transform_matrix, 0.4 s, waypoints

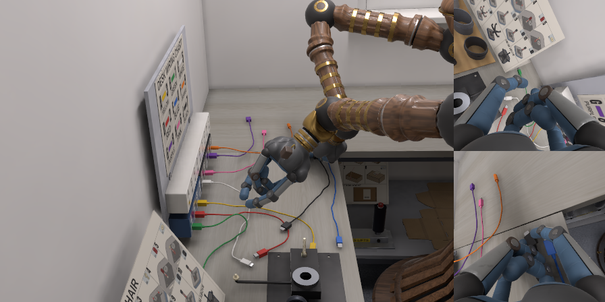R 519 -212 15, 32 -62 -72, -33 63 -70, 0, tips 0 27 137, 18 -2 178, 0 -26 94, -17 -2 178. L 671 413 244, 67 39 -63, 55 31 78, 0, tips 0 -26 137, 17 0 178, 0 26 94, -17 0 179. Base. Camera 508 1443 962, 17 -85 -49, -98 -17 -6
right matrix: -0.885 -0.334 0.324 0.519 -0.466 0.633 -0.619 -0.212 0.001 -0.699 -0.716 0.015; gripper: 0.000; thumb: 0.000 0.027 0.137; index: 0.018 -0.002 0.178; middle: 0.000 -0.026 0.094; ring: -0.017 -0.002 0.178
left matrix: -0.497 0.546 0.674 0.671 0.868 0.311 0.388 0.413 0.002 0.778 -0.628 0.244; gripper: 0.000; thumb: 0.000 -0.026 0.137; index: 0.017 0.000 0.178; middle: 0.000 0.026 0.094; ring: -0.017 0.000 0.179
base: 0.000 0.000 0.000

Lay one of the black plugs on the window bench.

right matrix: -0.893 -0.326 0.310 0.521 -0.450 0.643 -0.619 -0.219 0.002 -0.693 -0.721 0.033; thumb: 0.000 0.035 0.121; index: 0.007 0.003 0.172; middle: 0.000 -0.025 0.110; ring: -0.006 0.002 0.172
left matrix: -0.497 0.546 0.674 0.672 0.868 0.310 0.388 0.413 0.003 0.778 -0.628 0.244; thumb: 0.000 -0.034 0.122; index: 0.018 0.000 0.179; middle: 0.000 0.025 0.110
